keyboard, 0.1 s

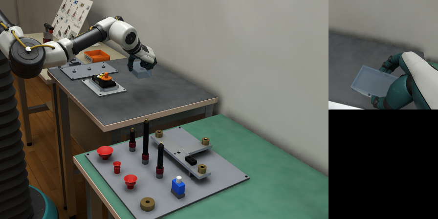R -74 467 1313, -21 88 43, 89 0 45, 51, tips 15 13 124, 23 80 125, 7 80 125, -9 41 57, -21 41 52. Base. Camera 567, 2 44 90, 100 -5 0

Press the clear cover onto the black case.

> a22 w6 q1 x16 thumb 1 11 -5 index 0 -5 -2 middle 0 -5 -2
